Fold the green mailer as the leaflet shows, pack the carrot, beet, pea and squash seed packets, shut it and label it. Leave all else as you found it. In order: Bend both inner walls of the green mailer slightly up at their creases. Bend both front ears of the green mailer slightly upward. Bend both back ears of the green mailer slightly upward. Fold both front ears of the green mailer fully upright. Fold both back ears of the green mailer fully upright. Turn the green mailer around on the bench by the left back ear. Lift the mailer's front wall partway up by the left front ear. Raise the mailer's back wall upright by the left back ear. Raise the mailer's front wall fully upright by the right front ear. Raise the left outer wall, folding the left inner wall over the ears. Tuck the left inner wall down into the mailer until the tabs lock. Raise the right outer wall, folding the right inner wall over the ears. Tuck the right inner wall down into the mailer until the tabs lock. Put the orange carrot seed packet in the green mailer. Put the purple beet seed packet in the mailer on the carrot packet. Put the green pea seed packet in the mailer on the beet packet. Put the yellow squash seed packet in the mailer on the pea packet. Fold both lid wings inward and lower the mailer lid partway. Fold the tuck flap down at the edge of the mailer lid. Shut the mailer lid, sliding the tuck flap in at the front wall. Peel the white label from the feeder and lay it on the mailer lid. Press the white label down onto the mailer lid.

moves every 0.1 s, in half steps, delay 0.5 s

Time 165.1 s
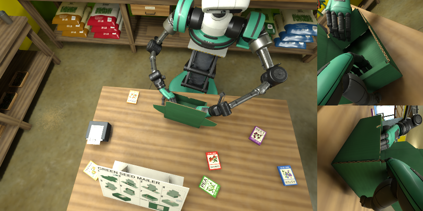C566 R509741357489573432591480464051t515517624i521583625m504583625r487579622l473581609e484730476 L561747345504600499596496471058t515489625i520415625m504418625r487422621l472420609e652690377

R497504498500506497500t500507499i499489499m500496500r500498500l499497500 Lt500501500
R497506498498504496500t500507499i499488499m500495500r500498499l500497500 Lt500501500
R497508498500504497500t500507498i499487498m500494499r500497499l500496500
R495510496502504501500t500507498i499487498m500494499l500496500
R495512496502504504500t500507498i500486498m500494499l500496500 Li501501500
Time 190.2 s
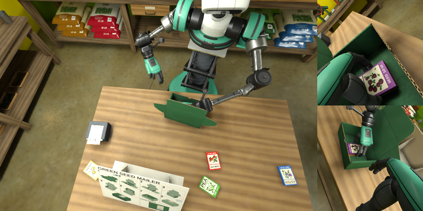C566 R492704393500600500548500412090t515494624i524599625m507598626r490541566l478539560e467711474 L535744351500600500595500469066t514496624i524415626m506415625r490457556l478458551e632692375

Lt500502500i500498499m500498500
Lt500502500i500497500m500497500
Lt500505500i500494500m500493500r500501504l500501503
Lt500503500i500494500r500501503
Lt501501500r500502507l501502506
Lr500501504l500501503
hold
Lr500500502l500500502
hold
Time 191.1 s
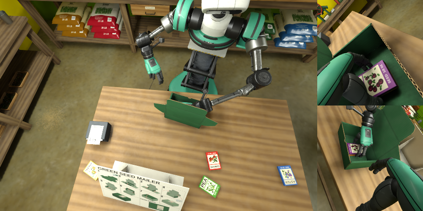C566 R492704393500600500548500412090t515494624i524599625m507598626r490541566l478539560e467711474 L535744351500600500595500469077t514501624i524409626m506409625r490458557l478459552e632692375

L500496500r500500502
L500488500r500500502l501500502
L500476500e502482497
L500460500r500500502
L500440500r500501501
L506422499500498500500t500504500i500496500m500496500
L514406495500496500500
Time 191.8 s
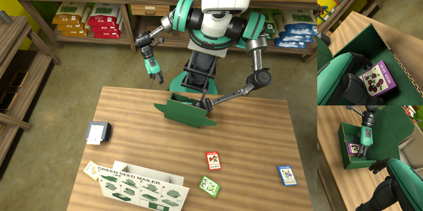C566 R492704393500600500548500412090t515494624i524599625m507598626r490541566l478539560e467711474 L535744351500600500595500469079t515501624i524407626m506406625r490459564l478461558e632692375

L535418486500488497500
L570452472498476496500i500499500e566468502
L596482461497468498500e588482508
R502498501 L605494459497466498500e595488516
L605498459495466496500e591490522
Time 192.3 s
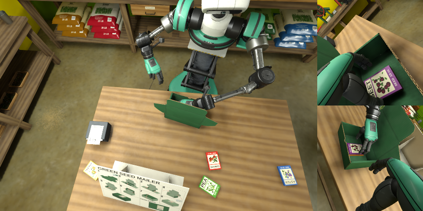C566 R492704393500600500548500412090t515494624i524599625m507598626r490541566l478539560e468711474 L535732351500600499595500469081t515501624i524406626m506405625r490460566l479461559e634686374

L603500459496466495500e584490528
L603498459496466495500
L604498460496466495500
L605498459495466496500
L604498457495466496500
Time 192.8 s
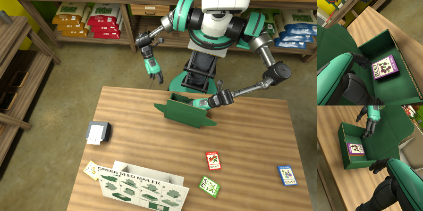C566 R492704393500600500548500412090t515494624i524599625m507598626r490541566l478539560e467711474 L554720343502600497600498490087t515505624i524402626m506402625r490460566l479461559e651680375

L604498457496464495500
L603500459496464495500e549488539
L603500459496466495500
L604498457495466496500
L605500459495466496500
